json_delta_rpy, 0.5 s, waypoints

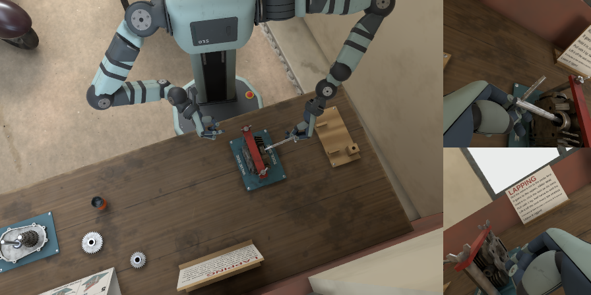R 377 -13 101, 28 95 -17, 96 -29 -1, 0, tips 17 37 67, 15 40 104, 5 37 62, -8 34 55. L 435 204 116, 18 -94 -29, -75 -32 58, 0, tips 12 -51 97, 19 -37 103, 4 -26 96, -9 -37 46. Base. Camera 834 -45 1335, -31 2 -95, 13 99 -2

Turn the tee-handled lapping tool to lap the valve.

{"right": {"position": {"x": 0.8, "y": -0.1, "z": -0.8}, "rotation": {"roll": -0.6, "pitch": 0.0, "yaw": 0.1}, "thumb": {"thumb_x": 0.3, "thumb_y": -0.2, "thumb_z": 0.2}, "index": {"index_x": 0.2, "index_y": -0.6, "index_z": -0.2}, "middle": {"middle_x": 0.0, "middle_y": 0.0, "middle_z": -0.1}, "ring": {"ring_x": 0.0, "ring_y": 0.0, "ring_z": -0.1}}, "left": {"position": {"x": 0.0, "y": 0.0, "z": 12.0}, "rotation": {"roll": -0.2, "pitch": 62.9, "yaw": 21.8}, "thumb": {"thumb_x": 6.2, "thumb_y": -22.4, "thumb_z": -18.4}, "index": {"index_x": -5.2, "index_y": 16.0, "index_z": -10.0}, "middle": {"middle_x": -0.9, "middle_y": 2.9, "middle_z": -3.0}, "ring": {"ring_x": 0.0, "ring_y": 0.4, "ring_z": 0.6}}, "base": {"forward": 0.0, "left": -0.1, "turn_left": 0.0}}
